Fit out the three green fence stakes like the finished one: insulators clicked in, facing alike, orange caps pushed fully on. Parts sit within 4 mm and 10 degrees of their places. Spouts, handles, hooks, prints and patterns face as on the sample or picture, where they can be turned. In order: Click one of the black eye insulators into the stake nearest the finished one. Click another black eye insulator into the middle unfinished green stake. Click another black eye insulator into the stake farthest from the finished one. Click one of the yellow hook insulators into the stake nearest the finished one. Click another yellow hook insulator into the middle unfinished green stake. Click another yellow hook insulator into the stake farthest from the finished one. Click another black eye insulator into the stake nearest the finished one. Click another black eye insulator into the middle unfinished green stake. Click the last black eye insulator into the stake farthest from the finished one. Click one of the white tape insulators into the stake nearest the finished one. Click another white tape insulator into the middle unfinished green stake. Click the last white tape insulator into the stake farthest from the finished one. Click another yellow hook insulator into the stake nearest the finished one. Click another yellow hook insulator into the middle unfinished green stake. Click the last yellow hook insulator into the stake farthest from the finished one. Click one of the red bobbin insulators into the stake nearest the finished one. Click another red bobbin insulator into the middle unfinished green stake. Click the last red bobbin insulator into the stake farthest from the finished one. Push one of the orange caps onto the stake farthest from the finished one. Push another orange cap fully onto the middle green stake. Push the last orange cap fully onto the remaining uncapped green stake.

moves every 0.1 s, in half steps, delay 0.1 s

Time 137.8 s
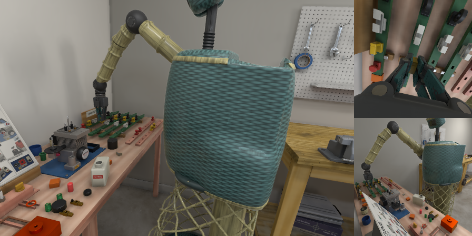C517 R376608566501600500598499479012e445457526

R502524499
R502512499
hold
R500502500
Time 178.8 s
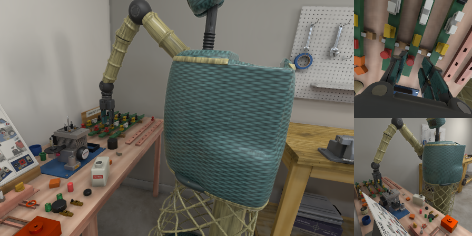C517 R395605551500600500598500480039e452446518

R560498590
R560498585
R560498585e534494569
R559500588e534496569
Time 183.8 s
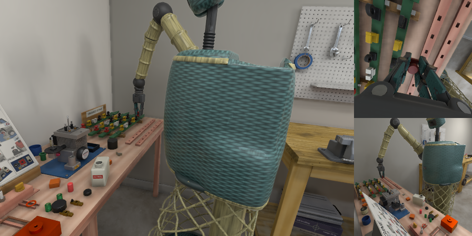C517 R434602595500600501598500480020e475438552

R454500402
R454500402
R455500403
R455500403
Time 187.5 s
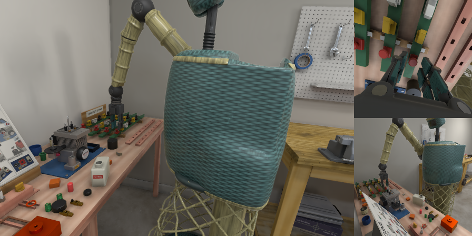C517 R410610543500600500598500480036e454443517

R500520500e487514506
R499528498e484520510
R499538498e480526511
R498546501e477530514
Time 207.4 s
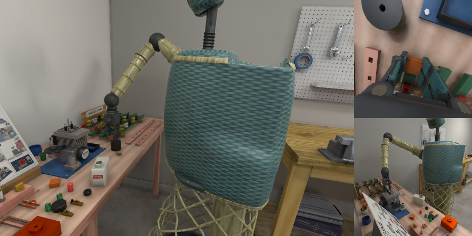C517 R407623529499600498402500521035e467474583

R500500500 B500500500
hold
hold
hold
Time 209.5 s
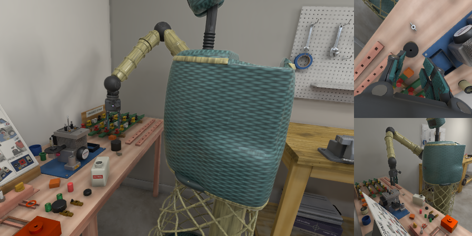C517 R417595504500600499406500466046e474459577

R513500394500452500500e443506443
R502500394500452500500e440510440
R494502394499452498500e439516438
R486502395499452498500e439522438
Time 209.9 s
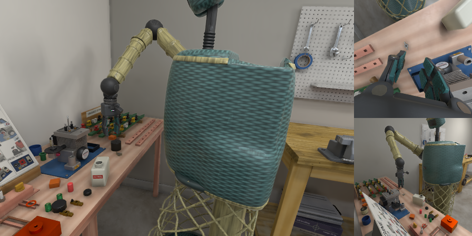C517 R420595482499600500425500434046e461459564

R480500397498452501500e442524435
R480500397498452501500e444526434
R480502397500452500500e446530434
R476502398500452500500e448532433
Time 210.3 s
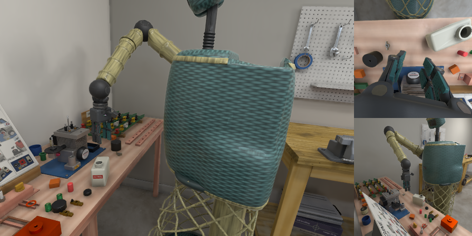C517 R417595459500600500453500412046e448464549

R466500400498452501500e450536434
R457500403498452501500e453540436
R445500413500452500500e457546443
R432500424500452500500e459550448
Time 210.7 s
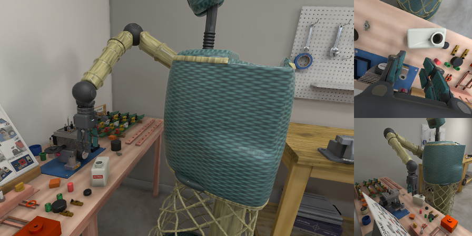C517 R411595440500600500484500401046e437472534

R419504436498452501500e462556456
R412512445498452501500e465558459
R421536459501458502500e466566463
R437560471501468502500
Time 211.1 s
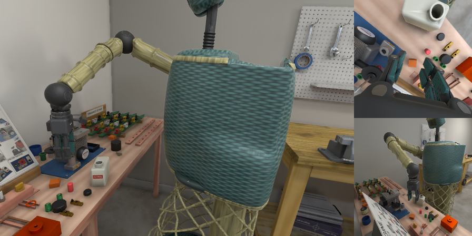C517 R393596423501600500525500403046e429484523

R463576483499482503500
R485576494499494503500
R497564503e489536491
R501548504e492528494
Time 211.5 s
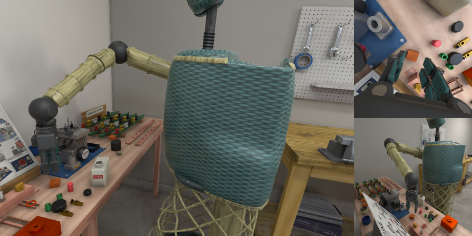C517 R384611418501600500540500408046e423497516

R499530503e496516499
R501514502
R501506502
hold
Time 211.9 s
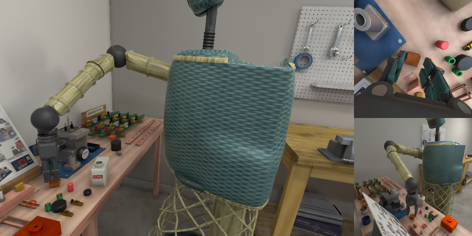C517 R384618418500600500540500408046e422501516

R500502500
hold
hold
hold
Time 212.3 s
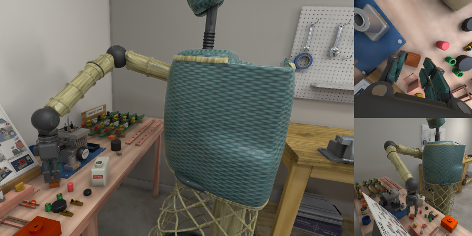C517 R384618418500600500539500408046e422501515

R500516500
R501532502
R500536500
R500530500
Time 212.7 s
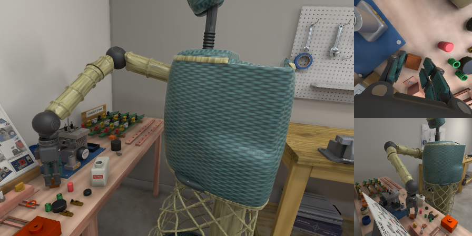C517 R384623419500600500539500408046e421503515

R500522500
R500512500
R500504500
hold
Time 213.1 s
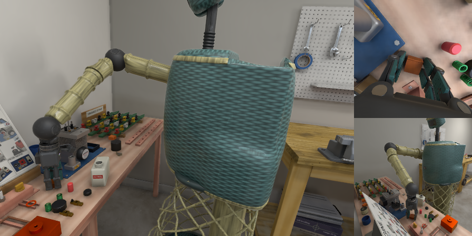C517 R384627419500600500539500408046e420506514

R502500499
Re500506506
R500500500
hold
hold
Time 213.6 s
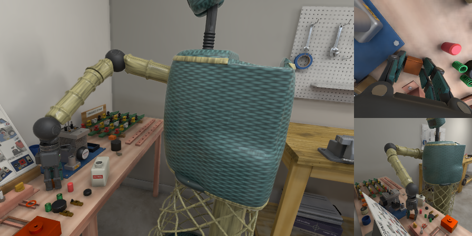C517 R384627419500600500539500408046e420507514

hold
R500500500500500500474
hold
hold
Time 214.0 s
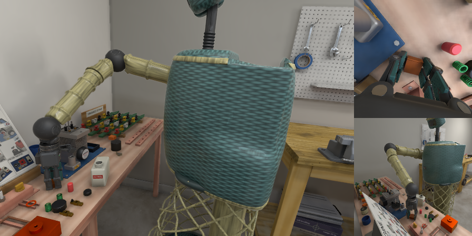C517 R384627419500600500539500408041e420507514

hold
R500486500
R500464500
R500436500
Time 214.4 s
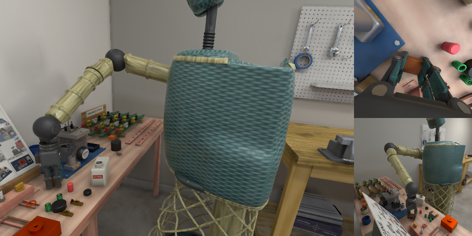C517 R384625419500600500539500408035e421506514

R502412499e515452518
R507398502499504498500e519446525
R518398509499512498500e524436528
R539416521500524500500e529432535
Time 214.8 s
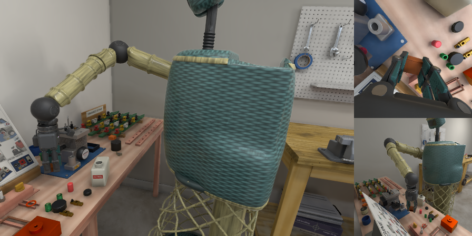C517 R384609419500600500538500408035e424496518

R566442533498538501500
R583470546497546499500
R589488558497548499500e538444550
R581498572497550497500e541450558
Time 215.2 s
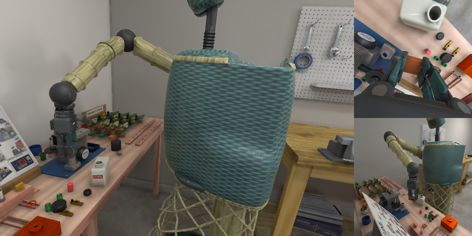C517 R399595427499600498510498400035e431480526

R569502584499550496500e543456564
R553500594499550496500e545464571
R540502600499550498500e548468574
R529500604499550498500
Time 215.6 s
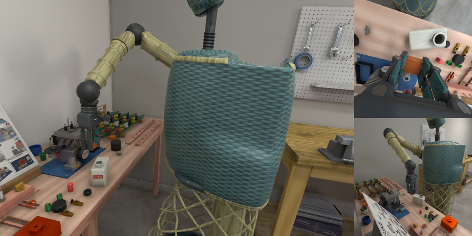C517 R413595445499600497473497404035e441470540

R525500606497548499500
R521500607497548499500e560478579
R519500607499550498500e560484579
R513500607499550496500
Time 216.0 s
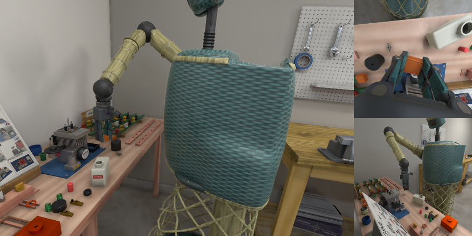C517 R419595468498600495440495420035e453464557

R502500607499548496500
R486498602499548498500
R467498598499548498500e549504557
R448500591499548498500e536514549
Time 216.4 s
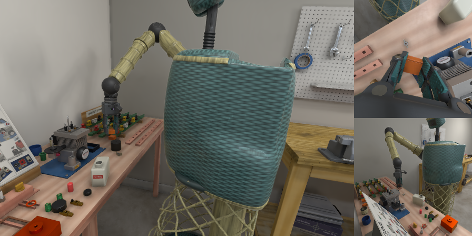C517 R418595491499600494415495448035e467461572

R433500584499548496500e522516533
R422500575499548496500e509514520
R417498568499548498500e500516513
R418510564499550498500e489518506
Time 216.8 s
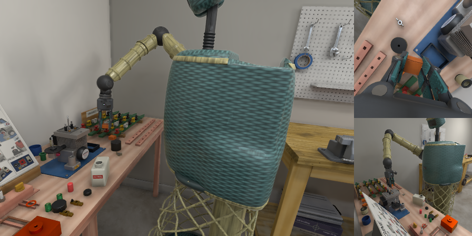C517 R403595509499600492402498482035e472465581

R422528562497550499500e479526501
R435552551497544499500e469534496
R456576534499536498500e459540491
R476586517500526500500e458540487
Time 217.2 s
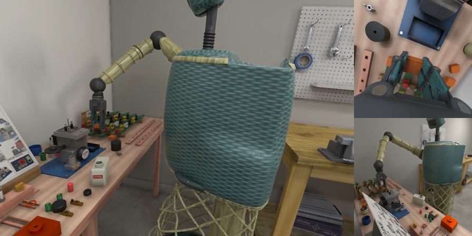C517 R389601521499600491401500514035e468472582

R491582503e463538489
R499566498e472534493
R501546497e481524494
R502528499e489514498
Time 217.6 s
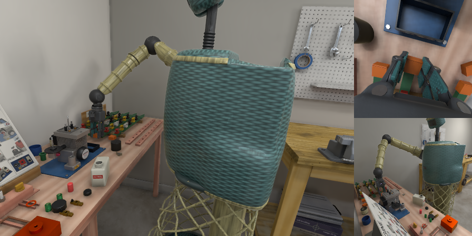C517 R386619524498600491403501525035e460480580

R503514501e496506499
R501506504e501504504
R501502504
hold
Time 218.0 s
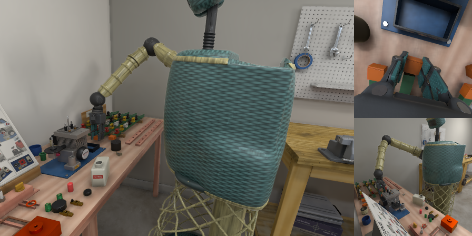C517 R386622524498600491403501525035e459483580

R500498500
R500498500
hold
hold
R501500502
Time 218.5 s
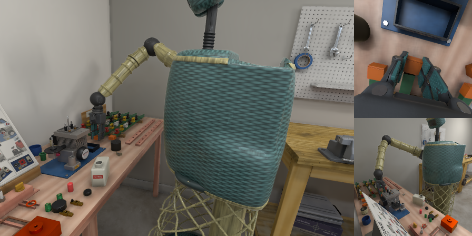C517 R386622524498600491403501525035e459483580

R501498504
R503498508
R503498509
R504502507
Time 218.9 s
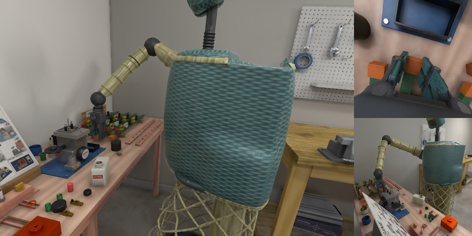C517 R386622525498600491403500525035e460482581

R505504503
R506506504506498498500
R505504509514494497500
R504504513516494497500
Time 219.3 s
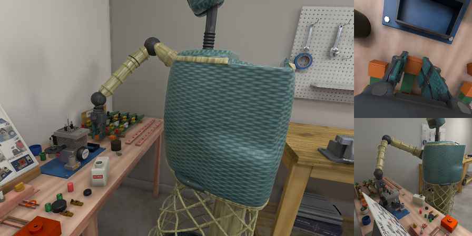C517 R387622526498600493403500523035e460482581

R506504519
R506502525
R506502530
R507502533
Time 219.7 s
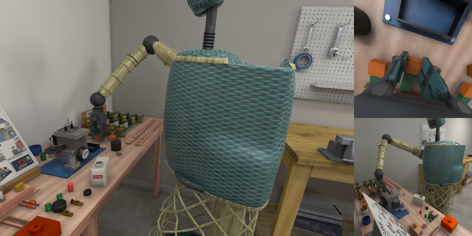C517 R387622526499600495402500521035e458480578

R501500502500500500500 B500500500
hold
hold
hold
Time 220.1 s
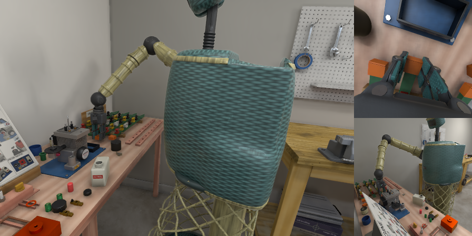C517 R387622526498600494402500521035e459481579

hold
R501500502
hold
R497498497496506499500
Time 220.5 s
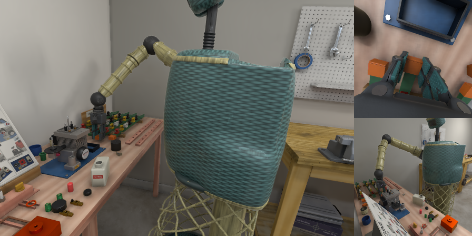C517 R387622526498600495402500521035e458481578

R496496493494510500500
R497498491494506502500
R499500492
hold
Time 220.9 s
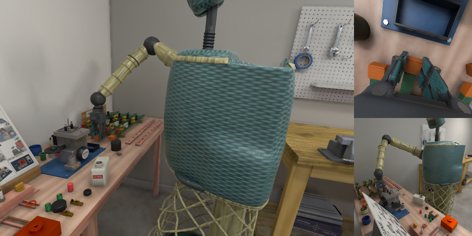C517 R386622525498600491403500525035e459481579

hold
hold
hold
R499498503502500499500
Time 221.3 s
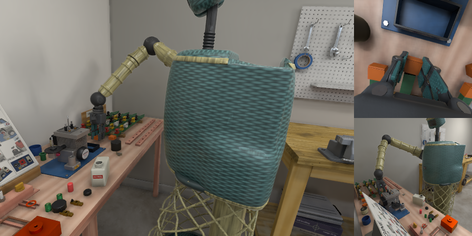C517 R386622524498600491403500525035e459481579

R499498504
R500498506
R503500508
R504502505
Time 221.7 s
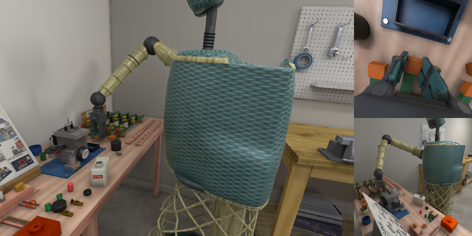C517 R386622526498600492403500525035e459481579

R507506502
R507506502506498498500
R504504507515494495500
R504502511515492495500e482488472
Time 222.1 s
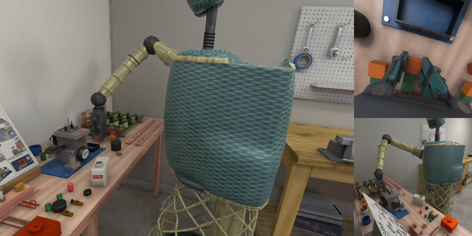C517 R387622526498600495403500524035e459480579

R504500513509496497500e496496493
R504500518e503500503
R505500521e506498504
R504500524
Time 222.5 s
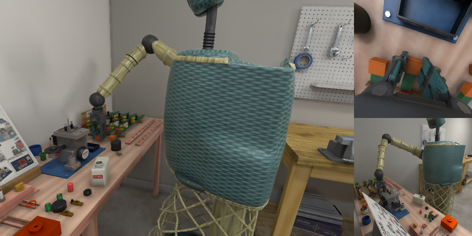C517 R387623527500600499402500521035e457479576

R505500528
R506500532
R508500535
R508500537
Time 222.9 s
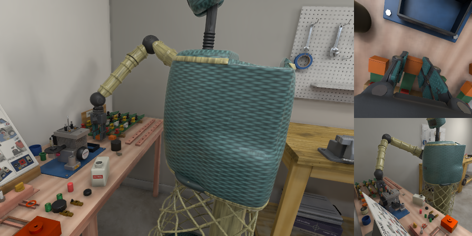C517 R388622528500600498402500520035e458480577

R501500502502500499500 B500500500
R500500500504502499500
hold
hold
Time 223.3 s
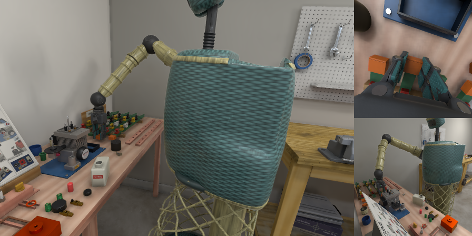C517 R388622528500600498402500521035e458479577

R500500500502500499500
hold
R500500500502500499500
R502500506504500499500
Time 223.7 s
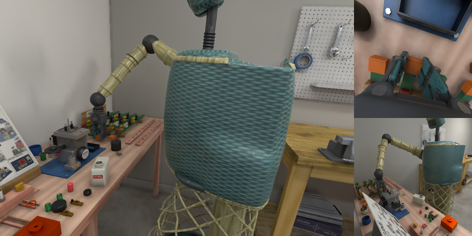C517 R388622528500600499402500521035e457479576

R502500512
R504500518
R506500523
R505500526
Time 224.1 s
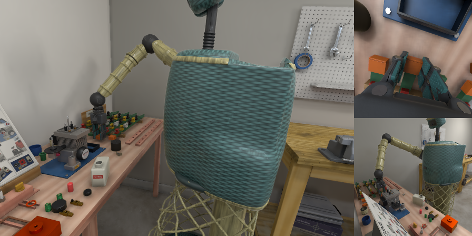C517 R388623528500600499402500521035e457479576

R506500530
R506500532
R507500533506502500500
R508500535
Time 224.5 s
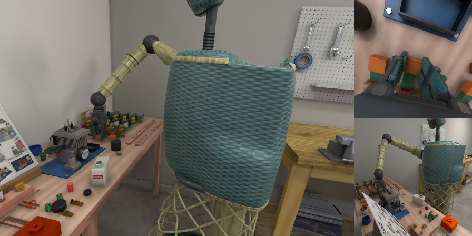C517 R388622528500600497402500520035e458479578

hold
hold
hold
hold
R502500512
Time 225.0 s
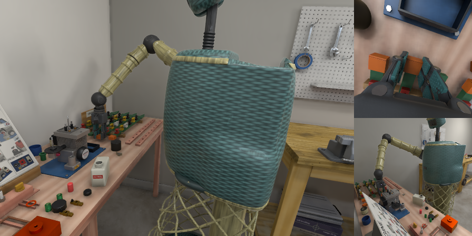C517 R388622529499600497402500521035e459479578

R499500498
R500500494
hold
R501500496
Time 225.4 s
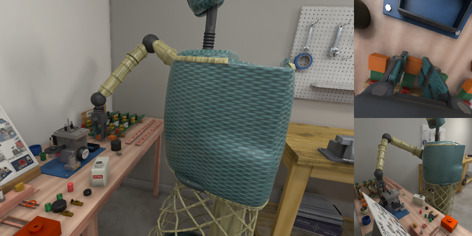C517 R388623529500600499402500521035e458478576

hold
hold
R500500500
R502500506
